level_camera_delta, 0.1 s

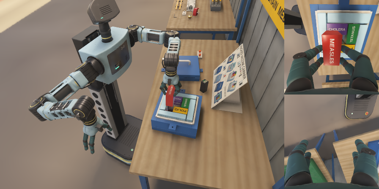R -274 729 473, 0 100 0, 51 0 86, 112, tips 19 -66 131, 19 66 131, -19 66 131, -19 -66 131. L 91 753 775, -1 100 1, 95 1 -32, 38, tips 19 28 131, 19 -27 131, -19 -27 131, -19 27 131. Base. Camera 991, -7 70 71, 100 10 0

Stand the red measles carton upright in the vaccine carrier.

R500500500500500500500 L495501478499500499485t500493499i500514496m500514496r500485496 B500500500
